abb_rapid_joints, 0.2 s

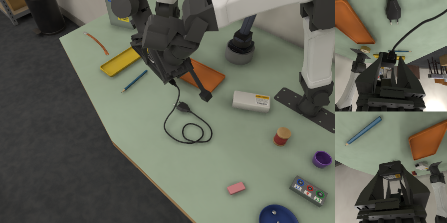R joints 26 -9 120 49 63 -48, 298 -133 100, 9 54 -83, -98 19 2, 50. L joints 43 20 87 54 60 -55, 327 -24 106, -13 -56 -82, 97 -23 0, 42. Camera 699 357 643, -41 -45 -79, -71 71 -3
T_ROB_R: MoveAbsJ [25.6,-9.2,119.7,48.6,63.2,-48.2], vmax, fine, tool0;
T_ROB_R: g_MoveTo 49.7;
T_ROB_L: MoveAbsJ [43.2,19.7,87.0,54.0,60.1,-55.1], vmax, fine, tool0;
T_ROB_L: g_MoveTo 42.5;

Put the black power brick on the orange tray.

T_ROB_R: g_MoveTo 39.7;
T_ROB_L: MoveAbsJ [43.0,19.4,84.9,56.5,59.9,-55.6], vmax, fine, tool0;
